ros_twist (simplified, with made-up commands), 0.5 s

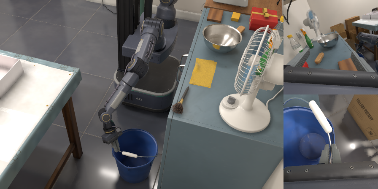R 47 -810 330, 40 -29 -87, -42 -90 11, 6. L 447 37 976, -7 -100 -7, -91 9 -39, 110. Camera 421 -1685 1754, -19 67 -72, 95 30 3

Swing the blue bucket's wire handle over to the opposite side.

right_twist: {linear: {x: 0.005, y: -0.041, z: -0.077}, angular: {x: -0.17, y: 0.46, z: -0.26}}
right_gripper: {position: 0.007}
left_twist: {linear: {x: 0.001, y: 0.000, z: 0.000}, angular: {x: 0.00, y: 0.00, z: 0.00}}
left_gripper: {position: 0.110}
